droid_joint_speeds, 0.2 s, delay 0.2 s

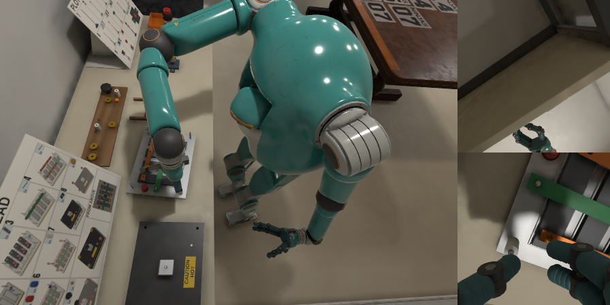R joints 90 15 -77 88 -103 89 -4, 382 89 850, 1 -6 -100, 8 -100 6, 21, tips 0 -20 145, 12 19 146, -12 19 147. L joints -11 4 36 25 -42 103 -107, 102 323 610, 97 -19 14, 7 81 58, 126, tips 0 75 145, 12 -74 147, -12 -74 147. Torso joints 469. Base. Camera 381 390 1544, -24 -44 -86, -95 29 12

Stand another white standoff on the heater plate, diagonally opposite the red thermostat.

[-0.17, 0.60, 0.06, 0.32, 0.01, -0.04, 0.15, 0.83, 0.000, 0.000, 0.000, 0.000, 0.000, 0.000, 0.000, 0.000, 0.000, 0.00, 0.00, 0.00, 0.00, 0.00, 0.00, 0.00, 0.00, 0.000, 0.000, 0.000, 0.000, 0.000, 0.000, 0.000, 0.000, 0.000, 0.000, 0.000, 0.000, 0.00]
